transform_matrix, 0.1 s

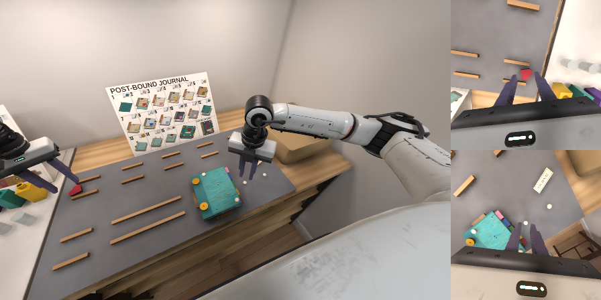R 406 -207 74, 0 0 -100, -66 -75 0, 24. L 589 394 75, 0 0 -100, -36 93 0, 49. Base. Camera 145 -28 528, 64 -24 -73, -35 -94 0
right matrix: 0.748 -0.664 0.003 0.406 -0.664 -0.748 0.003 -0.207 0.001 -0.004 -1.000 0.074; gripper: 0.024
left matrix: -0.932 -0.363 0.002 0.589 -0.363 0.932 0.000 0.394 -0.002 0.000 -1.000 0.075; gripper: 0.049
base: 0.000 0.000 0.000

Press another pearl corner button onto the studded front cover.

left matrix: -0.932 -0.362 0.002 0.589 -0.362 0.932 0.000 0.394 -0.002 0.000 -1.000 0.075
